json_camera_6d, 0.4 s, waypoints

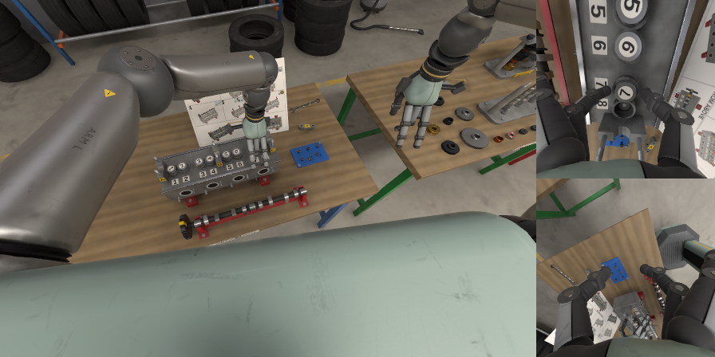R 380 -177 609, 0 45 90, -4 89 -45, 42, tips 0 -31 145, 23 103 129, 0 29 147, -23 102 129. L -59 -121 768, -12 50 86, -29 -84 45, 42, tips 0 31 145, 23 -102 130, 0 -29 146, -23 -102 129. Base. Camera 784, 0 -44 -90
{"right": {"position": [0.380, -0.177, 0.609], "rotation": [0.999, 0.033, -0.018, -0.038, 0.894, -0.446], "gripper": 0.042, "thumb": [0.000, -0.031, 0.145], "index": [0.023, 0.103, 0.129], "middle": [0.000, 0.029, 0.147], "ring": [-0.023, 0.102, 0.129]}, "left": {"position": [-0.059, -0.121, 0.768], "rotation": [-0.949, 0.200, -0.245, -0.294, -0.843, 0.451], "gripper": 0.042, "thumb": [0.000, 0.031, 0.145], "index": [0.023, -0.102, 0.130], "middle": [0.000, -0.029, 0.146], "ring": [-0.023, -0.102, 0.129]}, "base": [0.000, 0.000, 0.000]}

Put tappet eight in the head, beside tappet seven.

{"right": {"position": [0.380, -0.177, 0.609], "rotation": [1.000, 0.024, -0.012, -0.027, 0.895, -0.446], "gripper": 0.042, "thumb": [0.000, -0.031, 0.145], "index": [0.023, 0.102, 0.129], "middle": [0.000, 0.029, 0.147], "ring": [-0.023, 0.102, 0.129]}, "left": {"position": [-0.083, -0.122, 0.726], "rotation": [-0.950, 0.208, -0.231, -0.294, -0.844, 0.448], "gripper": 0.048, "thumb": [0.000, 0.033, 0.145], "index": [0.023, -0.102, 0.129], "middle": [0.000, -0.032, 0.146], "ring": [-0.023, -0.102, 0.130]}, "base": [0.000, 0.001, 0.000]}
